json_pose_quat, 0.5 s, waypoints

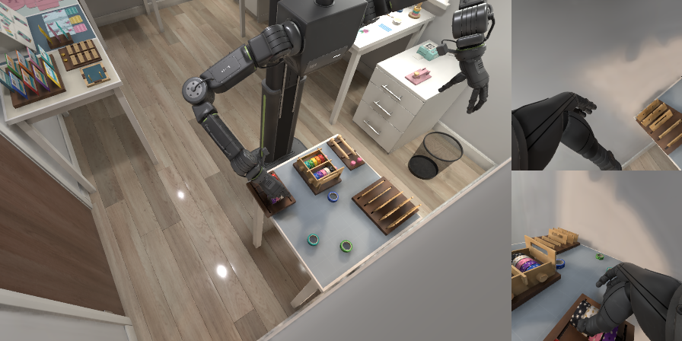R 399 -367 81, 4 48 -88, 99 12 11, 39, tips 13 4 105, 13 74 106, 5 36 61, -9 34 52, -18 33 47. L 561 91 437, 0 0 -100, -100 0 0, 81, tips 13 10 103, 18 -89 104, 3 -90 105, -11 -90 102, -24 -88 86. Base. Camera 760 -722 986, -45 29 -84, 53 85 1
{"right": {"position": [0.399, -0.367, 0.081], "rotation": [0.146, -0.632, -0.734, -0.199], "gripper": 0.039, "thumb": [0.013, 0.004, 0.105], "index": [0.013, 0.074, 0.106], "middle": [0.005, 0.036, 0.061], "ring": [-0.009, 0.034, 0.052], "little": [-0.018, 0.033, 0.047]}, "left": {"position": [0.561, 0.091, 0.437], "rotation": [0.000, -0.707, 0.707, 0.001], "gripper": 0.081, "thumb": [0.013, 0.010, 0.103], "index": [0.018, -0.089, 0.104], "middle": [0.003, -0.090, 0.105], "ring": [-0.011, -0.090, 0.102], "little": [-0.024, -0.088, 0.086]}, "base": [0.000, 0.000, 0.000]}

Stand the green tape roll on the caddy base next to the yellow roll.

{"right": {"position": [0.544, -0.320, 0.078], "rotation": [-0.120, -0.519, -0.846, -0.018], "gripper": 0.040, "thumb": [0.012, 0.004, 0.105], "index": [0.013, 0.075, 0.106], "middle": [0.005, 0.036, 0.062], "ring": [-0.009, 0.034, 0.055], "little": [-0.018, 0.033, 0.049]}, "left": {"position": [0.560, 0.091, 0.437], "rotation": [-0.001, -0.707, 0.707, 0.001]}}
